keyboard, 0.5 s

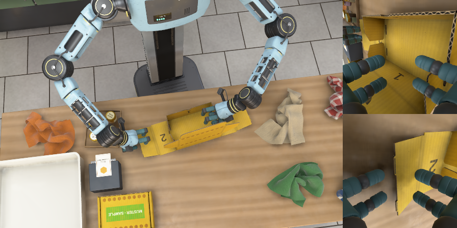R -151 1388 360, 46 88 13, 84 -48 25, 36, tips 19 -26 111, 19 26 111, -19 26 111, -19 -27 111. L 119 1332 437, -71 68 -17, 65 73 23, 36, tips 19 26 111, 19 -26 111, -19 -26 111, -19 26 110. Base. Camera 1411, -2 94 33, 100 2 0

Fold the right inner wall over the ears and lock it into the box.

R> d35 r20 w8 j1 L> z2
